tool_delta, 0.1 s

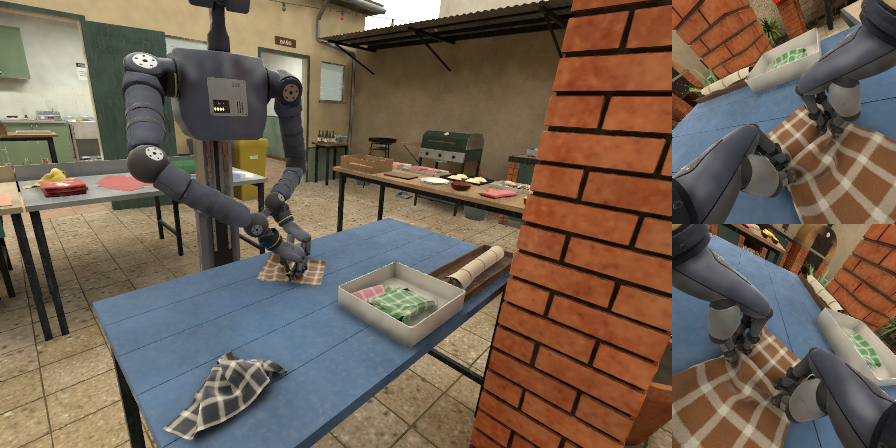R -117 513 995, 1 99 16, 98 -4 21, 0, tips 16 37 124, 22 50 126, 4 54 124, -12 45 120, -27 49 109. L -113 512 1089, -2 99 -16, -95 3 31, 0, tips 16 -36 125, 21 -51 126, 6 -49 126, -11 -44 119, -28 -49 109. Base. Camera 529, 1 32 95, 100 -4 0

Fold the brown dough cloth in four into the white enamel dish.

R499499493500500500499t505540478i496475487m501493497r500499499l499501500 L500500494500500500500t505458477i498524488m500512494r500500500l500499500 B500500500
